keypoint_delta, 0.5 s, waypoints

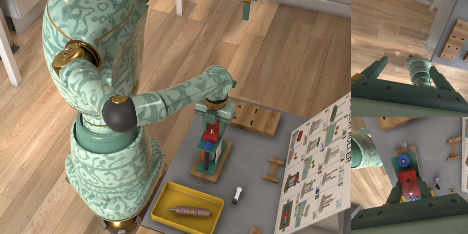R 98 1125 926, 0 100 -2, 92 0 -39, 39. L 246 1011 1390, 0 100 0, -37 0 -93, 110. Base. Camera 1280, -1 75 66, 100 2 0

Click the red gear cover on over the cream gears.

R501496501507499498490500505 L501500500 B500500500
